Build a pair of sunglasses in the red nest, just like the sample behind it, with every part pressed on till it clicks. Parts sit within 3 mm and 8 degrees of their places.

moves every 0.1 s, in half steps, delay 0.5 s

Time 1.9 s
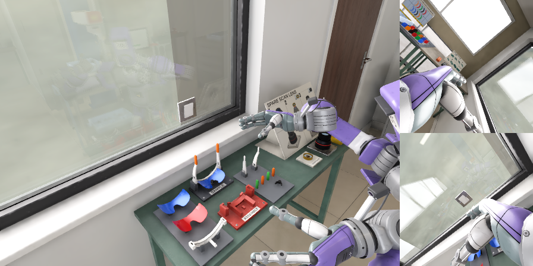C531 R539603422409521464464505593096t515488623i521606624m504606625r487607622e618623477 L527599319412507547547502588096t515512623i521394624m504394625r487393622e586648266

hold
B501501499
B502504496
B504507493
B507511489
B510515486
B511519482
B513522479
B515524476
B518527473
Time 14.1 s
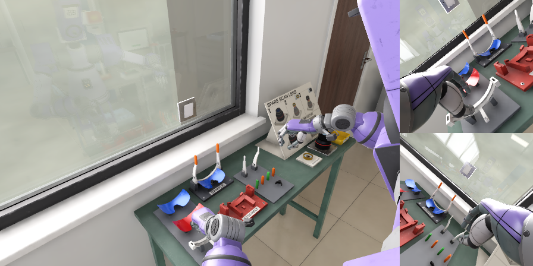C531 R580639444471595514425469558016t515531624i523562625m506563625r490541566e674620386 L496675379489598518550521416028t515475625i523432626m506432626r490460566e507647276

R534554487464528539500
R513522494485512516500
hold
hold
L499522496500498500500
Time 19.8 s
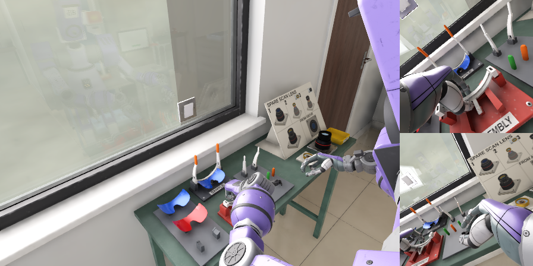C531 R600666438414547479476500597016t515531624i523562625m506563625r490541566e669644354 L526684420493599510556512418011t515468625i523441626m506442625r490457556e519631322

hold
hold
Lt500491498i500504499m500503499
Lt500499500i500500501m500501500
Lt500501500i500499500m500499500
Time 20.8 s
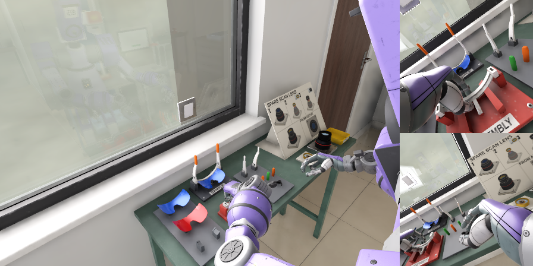C531 R600666438414547479476500597016t515531624i523562625m506563625r490541566e669644354 L526685420497599514556513418013t515469625i524440626m506442625r490457556e517629322

Lr500503507
Lt500502500r500501505
L500486500r500500504e490488502
L500460500t499500500e475470506
L494440497501496496500t500498500r500500502e469466503
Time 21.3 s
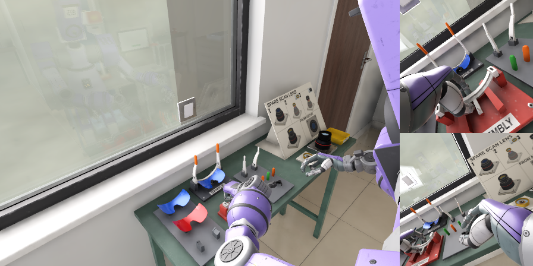C531 R600666438414547479476500597016t515531624i523562625m506563625r490541566e669644354 L526686420496599514556513418024t515474624i523434625m506435625r490458559e517629322

L487430490503488492500e466470495
L472442482506476485500e462476484
L458464471510464475500t500499500e460488472
L449480466513456470500e464504458
L445488463515454468500e473516453
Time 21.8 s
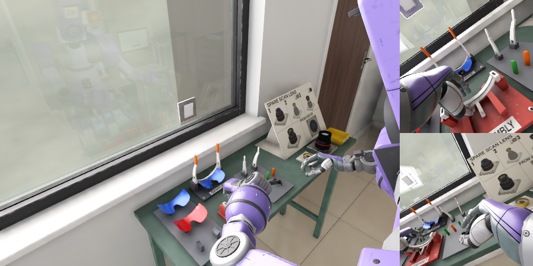C531 R600666438414547479476500597016t515531624i523562625m506563625r490541566e669644354 L526680420497599514556513418027t515476624i523433626m507433625r490459565e515626323

L447490461515454468500e477522452
L447490461515454468500e481522453
L449494464515454468500e485522455
L447492463515454470500
L445496465513454470500
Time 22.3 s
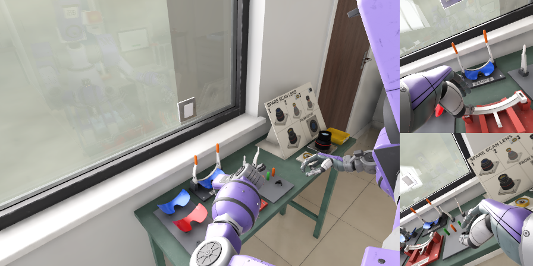C531 R600666438414547479476500597016t515531624i523562625m506563625r490541566e669644354 L515668413513596526582504443025t515473624i523433626m507433625r490460566e503623315

L442496469515454468500
L440500472515454468500
L433504475515454470500
L428508481515456470500e497506479
L423512486515454470500e498502488
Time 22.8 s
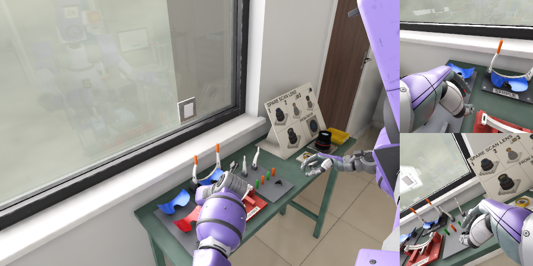C531 R600666438414547479476500597016t515531624i523562625m506563625r490541566e669644354 L502666405524586545596485478025t515473624i523433626m507433625r490460566e500628305

L418516491515454470500
L415522497515454468500
L411520498515454468500
L411520500515454470500
L424524504512462476500
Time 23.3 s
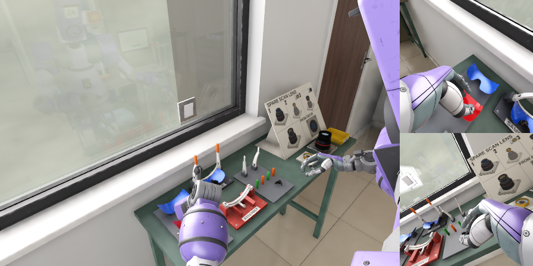C531 R600665438414547479476499597016t515531624i523562625m506563625r490541566e669644354 L484666399524571567589456515025t515473624i523433626m507433625r490460566e499632296

L451534513509474483500
L477530515503486492500
L493516509500494498500
hold
hold
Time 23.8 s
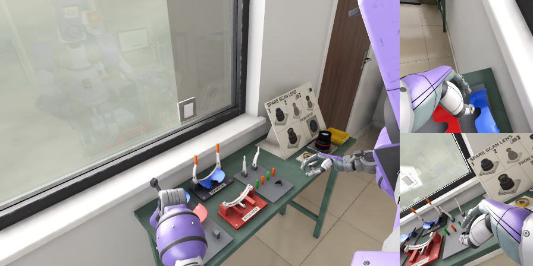C531 R600666438414547479476500597016t515531624i523562625m506563625r490541566e669644354 L460671399510555583559430539025t515473624i523433626m507433625r490460566e500632300

hold
L502506512500500502500t500499500i500501499m500501500
L505514523t500496499i500503499m500502499r500500499
L504516527498500502500t500499500i500503500m500502500r500501500
L504514525t500499500i501500500m500501500r500501500
L502508514500500502500t500494499i500502500m500502500r500500499
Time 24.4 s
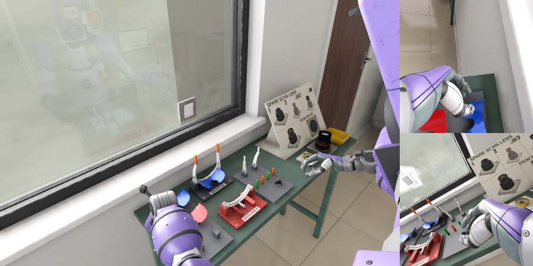C531 R600666438414547479476500597016t515531624i523562625m506563625r490541566e669644354 L455676402506552585551425543025t515473624i523433626m507433625r490460566e502629306

Lt500501500i500499500m500499500r500499500
Lt500497500i499503500m500502500r500499500
Lt500502501i500501500m500501500r500500501
Rt500501500i500498500m500498500 Lt500499500i500501500m500501500
Rt500504499i500499500m500499500r500500499 Lt500500501i501501500m500501500
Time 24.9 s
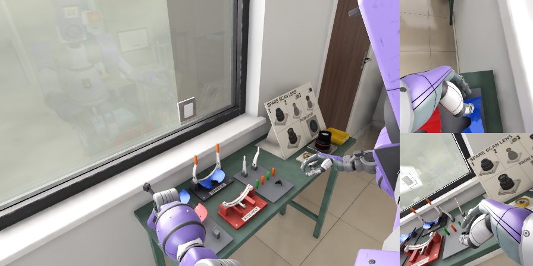C531 R600666438414547479476500597016t515531624i523562625m506563625r490541566e669644354 L456679407505553585552426543021t515472624i524436625m506435625r490460566e505627313

Rt500501500i500499500 Lt500496500i500504500m500504500
Rt500503499i500499500
Rt500506498i500497499m500498499r500500498 Lt500495500i500504500m500504500
Rt500501500i500499500m501500500r500500501 Lt500496500i500504500m500504500
Rt500503499i500499499m500498499r500500499 Lt500496500i500504500m500504500
Rt500506498i499497499m500497499r500500497 Lt500496500i500505500m500504500
Rt500497501i500501501m500500501r500500501 Lt500496500i500505500m500504500
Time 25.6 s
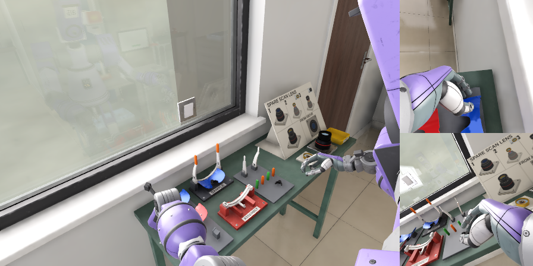C531 R600666438414547479476500597013t515534624i523561625m506561625r490541566e669644354 L456679407505553585552426543016t515469624i524438625m506438625r490460566e505627313

Lt500496500i500505500m500504500
L500496500t500499500i500501500m499500500
R496500499503494496500t500497501 L500474500t500495498i499502499m500501499r500500499
R490498500505488493500 L504452501t501491496i499503498m500503498r500500497
R482496501510482489500 L517446493t501489496i499505498m500505498e482502473
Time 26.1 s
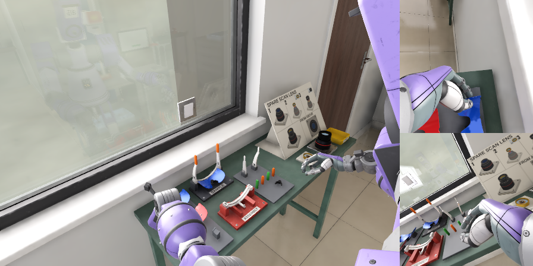C531 R600666438414547479476500597006t515538623i523559624m506559624r490541564e669644354 L456679407505553585552426543003t515462624i524445625m506444625r490460566e505627313

R478496501514476486500 L537454483r500500497e484516461
R476494498517472484500 L565472472500500498500m499505498r500500497e496538449
R476496498515472484500 L589492463e507550444
R476496500515472484500 L601500461500500498500r500500497e515552446
R474496500517472484500 L605500464501502496500r500499497e519546456
